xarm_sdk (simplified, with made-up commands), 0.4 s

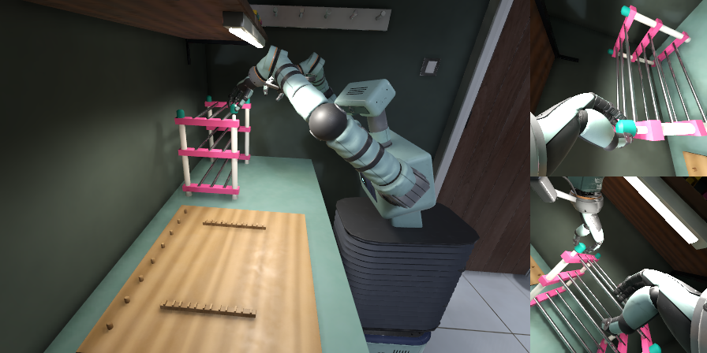R 543 -171 384, 42 8 -90, 89 16 43, 40, tips 10 11 105, 17 65 106, 4 62 107. L 666 1 361, 45 24 -86, -63 77 -11, 19, tips 12 -24 105, 19 -57 107, 3 -56 107. Base. Camera 526 873 512, 3 -90 -42, -100 -5 4
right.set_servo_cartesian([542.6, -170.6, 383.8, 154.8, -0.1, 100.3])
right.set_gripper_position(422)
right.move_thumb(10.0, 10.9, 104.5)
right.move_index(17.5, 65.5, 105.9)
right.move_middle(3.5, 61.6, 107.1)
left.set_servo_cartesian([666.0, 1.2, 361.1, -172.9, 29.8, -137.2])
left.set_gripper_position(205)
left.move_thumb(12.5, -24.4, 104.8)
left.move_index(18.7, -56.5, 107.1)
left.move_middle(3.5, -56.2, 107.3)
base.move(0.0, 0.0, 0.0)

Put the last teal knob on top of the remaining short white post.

right.set_servo_cartesian([542.6, -170.9, 383.7, 154.8, 0.0, 100.3])
right.set_gripper_position(425)
right.move_thumb(10.2, 10.3, 104.4)
right.move_index(17.5, 65.8, 105.9)
right.move_middle(3.3, 61.5, 107.5)
left.set_servo_cartesian([665.2, 2.9, 360.6, -172.9, 29.8, -137.2])
left.set_gripper_position(51)
left.move_thumb(12.5, -31.2, 103.1)
left.move_index(18.0, -52.7, 106.3)
left.move_middle(2.9, -53.5, 106.4)
